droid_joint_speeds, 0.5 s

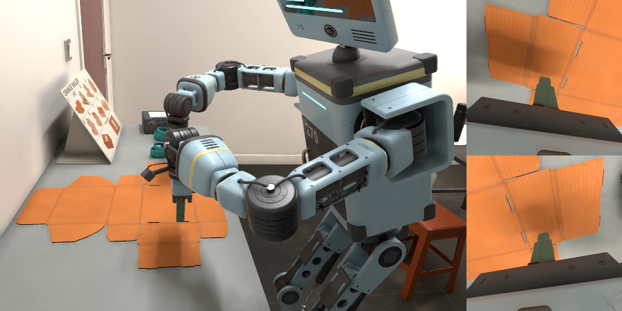R joints 103 46 -97 99 85 -80 55, 491 -241 56, 0 0 -100, -1 -100 0, 0. L joints 87 23 -75 91 70 -97 66, 493 89 56, 0 1 -100, 1 -100 -1, 0. Torso joints 470. Base. Camera 545 923 594, -19 -90 -39, -98 17 8

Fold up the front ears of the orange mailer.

[-0.16, -0.05, -0.05, -0.13, -0.09, 0.15, -0.05, 1.00, -0.11, -0.02, -0.09, -0.11, -0.10, 0.16, -0.08, 1.00, -0.001, 0.000, 0.000, 0.000]
